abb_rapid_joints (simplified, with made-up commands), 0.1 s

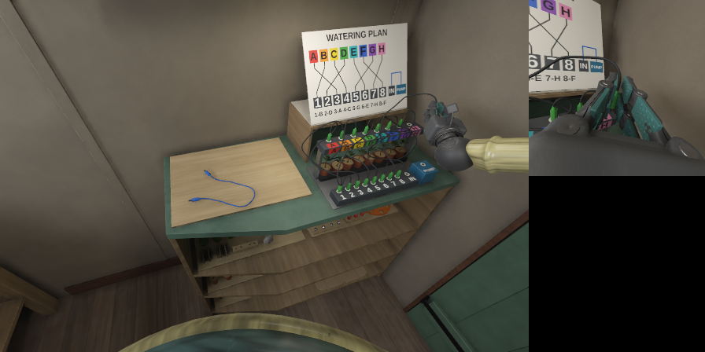R joints 128 51 30 110 -13 55 135, 914 -384 1138, 100 -7 -1, -7 -100 -5, 10. Torso joints 668. Base. Camera 131 15 1520, 70 14 -70, 20 -98 0
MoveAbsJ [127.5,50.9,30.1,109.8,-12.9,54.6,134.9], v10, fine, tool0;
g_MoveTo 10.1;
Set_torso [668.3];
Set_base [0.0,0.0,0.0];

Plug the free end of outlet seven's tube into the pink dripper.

MoveAbsJ [123.5,46.5,32.1,103.9,-13.9,53.4,137.0], v300, fine, tool0;
g_MoveTo 0.0;
Set_base [-0.1,0.0,0.0];
